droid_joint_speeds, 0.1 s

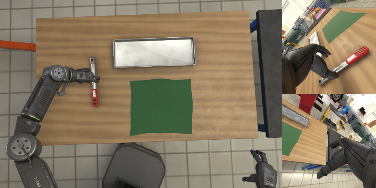R joints -15 127 23 121 93 -49 54, 485 -275 1203, 0 0 -100, 100 0 0, 81, tips 13 -11 103, 20 89 104, 5 90 105, -8 33 56, -18 32 50. L joints 80 60 -103 55 138 -61 -86, 551 429 950, 0 0 -100, -47 88 0, 61, tips 13 -2 104, 20 -76 105, 5 -76 105, -8 -34 56, -18 -33 50. Torso joints 800. Base. Camera 521 142 1939, 7 4 -100, 39 -92 -1

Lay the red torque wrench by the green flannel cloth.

[-0.01, 0.00, 0.00, -0.01, 0.00, 0.00, 0.00, 0.00, 0.000, 0.000, 0.000, 0.000, 0.000, 0.000, 0.000, 0.000, 0.000, 0.000, 0.000, 0.000, 0.000, 0.000, 0.000, -0.29, -0.20, 0.10, -0.36, 0.13, 0.02, -0.25, 0.39, 0.000, 0.000, 0.000, 0.000, 0.009, 0.000, 0.000, 0.000, 0.000, 0.000, 0.000, 0.000, 0.000, 0.000, 0.000, 0.000, 0.000, 0.000, 0.00]
